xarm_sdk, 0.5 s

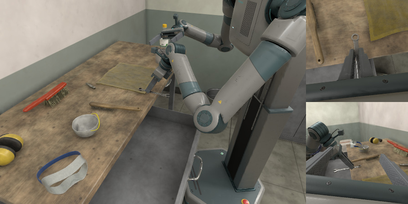R 427 -264 1155, 59 80 -9, 77 -59 -24, 128. L 512 -63 978, 43 -23 -87, -48 -88 0, 12. Camera 580 838 1532, -8 -81 -58, -100 9 1
right.set_servo_cartesian([427.0, -263.6, 1154.9, -109.8, -75.0, -17.1])
right.set_gripper_position(850)
left.set_servo_cartesian([512.1, -62.8, 977.6, -179.9, -29.4, -28.5])
left.set_gripper_position(83)

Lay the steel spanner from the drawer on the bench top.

right.set_servo_cartesian([426.9, -263.6, 1154.9, -109.8, -75.1, -17.0])
left.set_servo_cartesian([634.3, -111.1, 946.2, -179.9, -29.8, -28.5])
left.set_gripper_position(3)
